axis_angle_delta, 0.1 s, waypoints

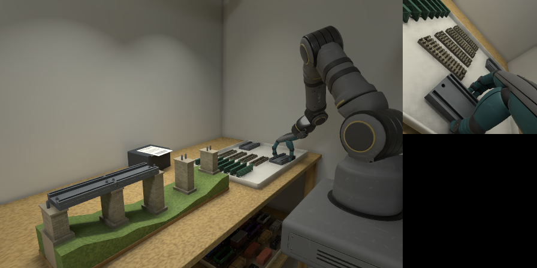R 383 -318 860, 3 0 -100, 99 -12 3, 50, tips 13 8 105, 17 71 105, 3 71 105. Base. Camera 6 622 1181, 64 -74 -23, -76 -65 -1

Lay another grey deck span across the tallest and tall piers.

position: 0.2 0.3 1.7; rotation: -0.08 0.02 -1.00 0.5; gripper: 3.6; thumb: 0.2 2.7 -0.5; index: 0.0 -2.0 -0.3; middle: 0.0 -1.0 -0.2
base: 0.0 0.0 0.0
